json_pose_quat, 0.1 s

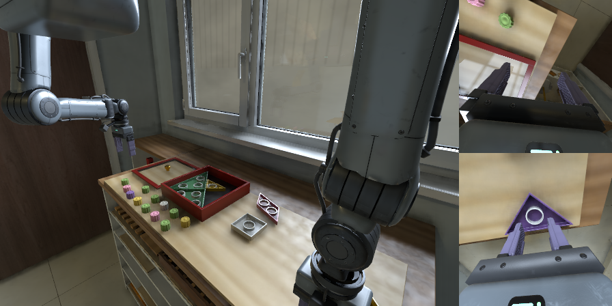R 36 -575 802, 0 0 -100, -17 -99 0, 46. L 270 359 870, 0 0 -100, 0 100 0, 94. Base. Camera -236 -567 1206, 79 51 -35, 55 -84 1
{"right": {"position": [0.036, -0.575, 0.802], "rotation": [0.001, -0.996, 0.086, 0.000], "gripper": 0.046}, "left": {"position": [0.270, 0.359, 0.870], "rotation": [0.000, 0.000, 1.000, 0.000], "gripper": 0.094}, "base": [0.000, 0.000, 0.000]}

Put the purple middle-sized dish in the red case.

{"right": {"position": [0.036, -0.574, 0.798]}, "left": {"position": [0.270, 0.360, 0.870]}}
